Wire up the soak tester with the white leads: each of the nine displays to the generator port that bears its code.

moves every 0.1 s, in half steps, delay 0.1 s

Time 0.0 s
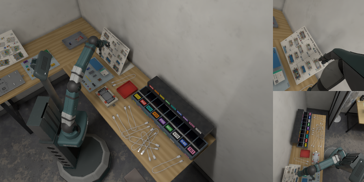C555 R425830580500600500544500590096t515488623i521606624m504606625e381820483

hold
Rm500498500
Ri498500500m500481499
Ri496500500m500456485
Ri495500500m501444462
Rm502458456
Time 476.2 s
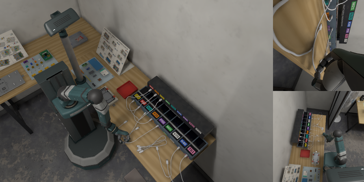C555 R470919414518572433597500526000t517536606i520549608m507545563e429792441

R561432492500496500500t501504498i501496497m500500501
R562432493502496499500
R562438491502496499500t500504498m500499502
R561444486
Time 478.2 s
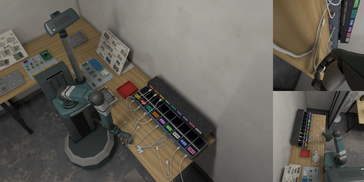C555 R473925412518572433597500525000t517536607i519549608m507544565e430796440

hold
hold
R495500504
R492502506
R489502506
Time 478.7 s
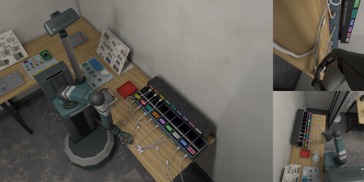C555 R473925412518572433597500525000t517536607i519549608m507544565e431796440

R489502506
hold
R497502503
hold
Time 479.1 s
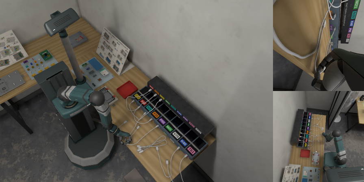C555 R471925413518572433597500526000t517536607i519549608m507544565e431796440

hold
Ri501496497
Rt500500499i500502498m500500502
Rt500493500i499513500m500498504
Rt500489500i498519500m500499507
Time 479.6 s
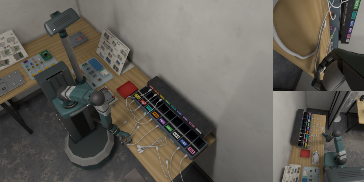C555 R471925413518572433597500526000t517536606i519550608m507544565e431796440

Rt500488501i498518501m499500505
Rt499492501i498511500m499501505
Rt499496500
Rm500500502
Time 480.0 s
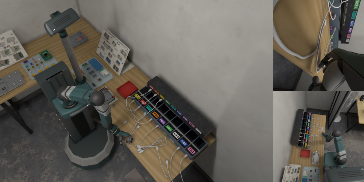C555 R471925413518572433597500526018t517524607i517570608m506543572e431796440

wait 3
R500498500
R500494500
R500486500
R500474500
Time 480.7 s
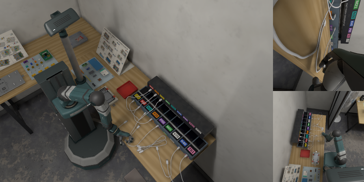C555 R471925413518572433597500526020t516522606i517571608m506543574e431796440

R500458500
R500450500
R499454498
R499466498
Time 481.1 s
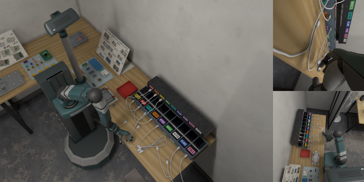C555 R471917413518572433597500526020t516522606i517571608m506543574e427789442

R499482498
hold
hold
R500500500
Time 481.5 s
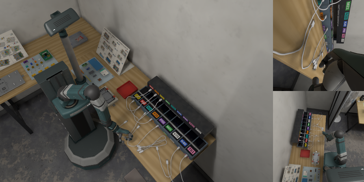C555 R471913413518572433597500526020t516522606i517571608m506543574e425784443

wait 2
B504500500
B516500501
B532500501
B546500500
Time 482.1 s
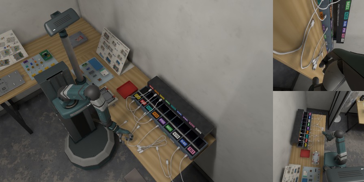C555 R472912412518572433597500526020t516522606i517571608m506543574e426784441

B553500500
B553500501
B546500501
B533500500
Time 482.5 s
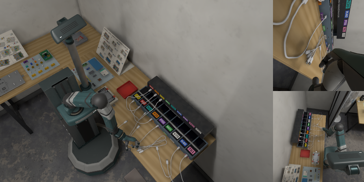C555 R486913396518572433597500526020t516522606i517571608m506543574e439784426

B516500500
hold
hold
hold
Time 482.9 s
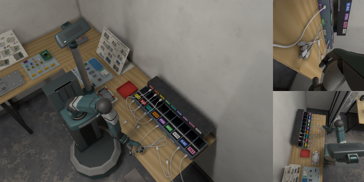C555 R491913389518572433597500526020t516522606i517571608m506543574e445784419

hold
hold
hold
R510498500504502499500t501505500i501495500
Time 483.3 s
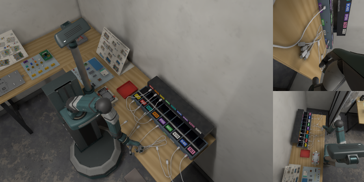C555 R491913389518572433597500526020t516522606i517571608m506543574e445784419

R523496499510504500500
R544492500518508500500i501495500
R562490503525512503500i500495500
R576488505531514503500t500501500i500495500
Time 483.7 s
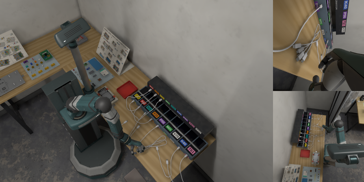C555 R496912389516577438597498523013t517527606i518567608m506543574e444783420

R580488507532516505500t500502500i500495500
R584486511532518505500t500503500i500495500
R584486514531520503500t500504500i500495500
R581486517529518504500t500504500i500495500
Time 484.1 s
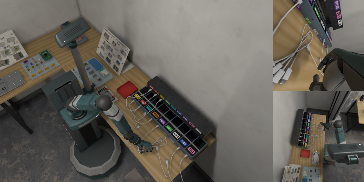C555 R514910391506590457600497509007t517530607i518561608m506543574e446783424

R575488519527518504500t500504500i500497500
R557490516520514502500t500503500i500498500
R537494511511508501500t500503500
R518496506506504501500t500503500
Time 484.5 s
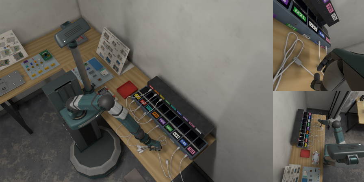C555 R526908395500596472600499498002t517534607i518557608m506543574e449786425

Rt500500499i500498499
Rt501502498i501496498m500500498
Rt500500499i500499499m500500501
R500500500t501503499i501497499m500500499
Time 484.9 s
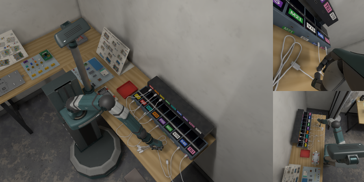C555 R528908395499597474600500496000t517536606i519556608m506543573e449787426

Rt500501501i500502501m500500501
R501500502t500497501i499506501
R507504505504504499500
R516508510507506499500
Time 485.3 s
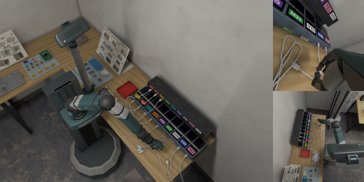C555 R529908396499597475600500495001t518535606i518559608m506543574e450787426

R529514520513512497500
R544518531519518495500
R553520539523522494500
R554524544525522495500
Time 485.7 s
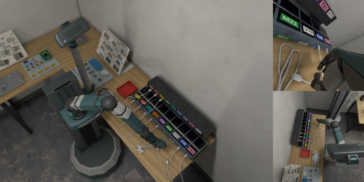C555 R535911401499599485599499486003t518534606i518561608m506543574e452791427

R552524545525522495500
R548520543523520497500
R535514533516516497500
R522510524510510497500
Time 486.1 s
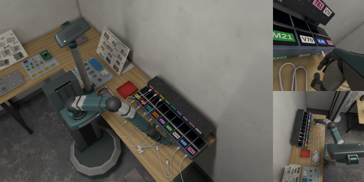C555 R546916410500600502596500471003t518534606i518561608m506543574e458799430

hold
R504500505502502499500
hold
hold
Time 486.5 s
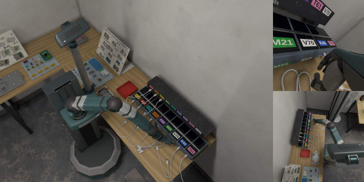C555 R548917412502600505595500467003t518534606i518561608m506543574e459801431

hold
R500508500498496501500
R501518502496494501500
R504532505494490502500
R504540505493488501500
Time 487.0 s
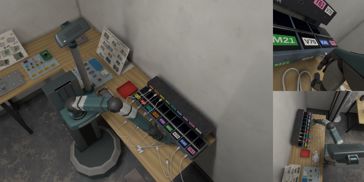C555 R548920413500600503596500471003t518534606i518561608m506543574e460804431

R503538503494492499500
R501530502497496500500
R500520500
R500512500
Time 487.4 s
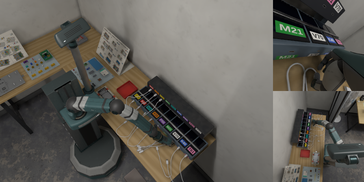C555 R549926413500600500597500475003t518534606i518561608m506543574e462809431

hold
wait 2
Rt500505500i501495500
hold
Ri501495500
